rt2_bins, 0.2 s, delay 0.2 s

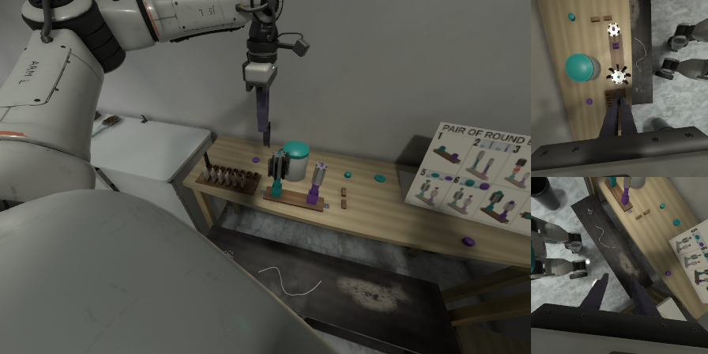R 443 -263 328, 9 28 -96, 95 -32 0, 51. L 502 345 301, 0 1 -100, -91 -42 0, 6. Base. Head 38 46. Camera 134 49 576, 55 43 -72, 61 -79 0

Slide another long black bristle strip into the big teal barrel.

0 128 128 128 128 128 128 154 128 127 128 128 128 128 254 128 128 128 128 128
